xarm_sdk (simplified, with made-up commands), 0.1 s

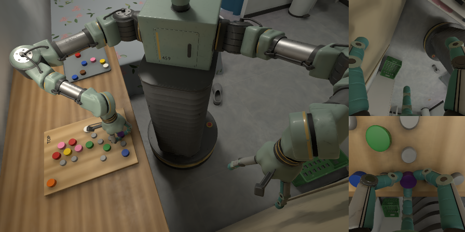R 375 -200 810, 0 0 -100, -100 -6 0, 23, tips 0 -17 144, 18 11 144, -17 12 144. L 494 331 1041, 0 0 -100, 0 -100 0, 142, tips 0 82 147, 71 -41 147, -71 -41 147. Base. Camera 683 151 1574, -50 -15 -85, -23 97 -4
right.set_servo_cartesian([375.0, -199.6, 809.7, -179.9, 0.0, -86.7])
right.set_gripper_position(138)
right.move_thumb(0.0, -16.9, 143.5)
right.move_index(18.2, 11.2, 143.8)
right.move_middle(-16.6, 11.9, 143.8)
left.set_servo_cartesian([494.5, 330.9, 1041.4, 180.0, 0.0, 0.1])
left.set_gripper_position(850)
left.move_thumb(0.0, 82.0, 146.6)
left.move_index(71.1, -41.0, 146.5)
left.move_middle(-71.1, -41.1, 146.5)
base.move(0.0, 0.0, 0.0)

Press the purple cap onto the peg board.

right.set_servo_cartesian([374.8, -200.3, 807.9, -180.2, 0.1, -86.7])
right.set_gripper_position(67)
right.move_thumb(0.0, -18.4, 143.5)
right.move_index(18.8, 11.7, 144.4)
right.move_middle(-17.2, 12.4, 144.4)
left.set_servo_cartesian([496.6, 330.2, 1040.9, 180.0, 0.1, 0.1])
base.move(0.1, 0.0, 0.0)
